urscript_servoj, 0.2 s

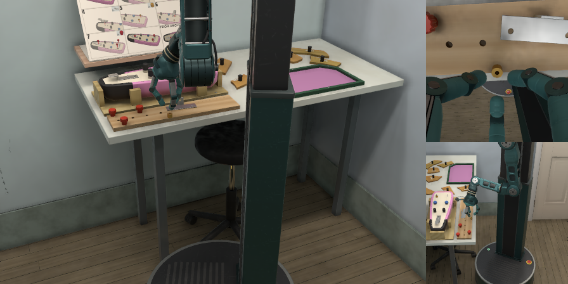R joints 82 -15 115 38 -87 108, 178 -216 868, 0 0 -100, -99 15 0, 30, tips 0 -23 152, 20 12 152, -21 12 152. Torso joints 795. Base. Camera 8 1238 1549, 2 -87 -49, -100 -2 1
servoj([1.4367, -0.2695, 2.0009, 0.6697, -1.5154, 1.8880])
rq_move(203)
set_thumb([0.000, -0.023, 0.152])
set_index([0.020, 0.012, 0.152])
set_middle([-0.021, 0.012, 0.152])
set_torso([0.795])
set_base([0.000, 0.000, 0.0000])

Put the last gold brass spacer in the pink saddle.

servoj([1.4370, -0.2688, 1.9736, 0.6707, -1.4947, 1.8729])
rq_move(202)
set_thumb([0.000, -0.024, 0.152])
set_middle([-0.021, 0.011, 0.152])
set_base([0.000, 0.000, 0.0001])
